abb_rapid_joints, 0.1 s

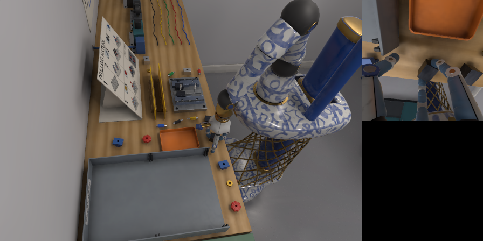R joints -46 30 -20 135 31 19 111, 342 149 25, 0 0 -100, -38 -92 0, 64, tips 0 -61 147, 26 14 153, -26 13 152. Torso joints 590. Base. Camera 650 692 910, -16 -59 -79, -98 17 7
MoveAbsJ [-46.5,29.7,-20.4,135.2,31.3,19.4,111.3], vmax, fine, tool0;
g_MoveTo 63.9;
Set_thumb [0.0,-61.4,146.7];
Set_index [26.2,14.0,153.0];
Set_middle [-25.5,13.3,152.5];
Set_torso [590.3];
Set_base [0.0,0.0,0.0];

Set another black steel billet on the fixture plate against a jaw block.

MoveAbsJ [-46.8,29.2,-20.8,135.3,31.1,19.7,111.5], vmax, fine, tool0;
g_MoveTo 49.3;
Set_thumb [0.0,-61.3,146.7];
Set_index [18.2,12.4,151.7];
Set_middle [-16.9,11.5,150.8];
